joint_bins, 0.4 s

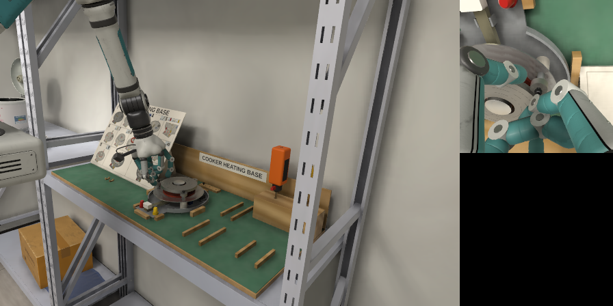R joints -9 33 123 -41 17 18, 535 27 84, 21 -16 -96, 86 50 11, 53, tips 0 -29 140, -14 4 113, 22 31 146, -22 30 144, 22 7 88. Torso joints 839. Base. Camera -56 -703 451, 77 58 -28, 62 -78 6

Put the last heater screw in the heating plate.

125 115 133 144 135 114 99 128 124 130 128 128 128 128 128 128 128 127 129 128 128 128 128 128 128 128
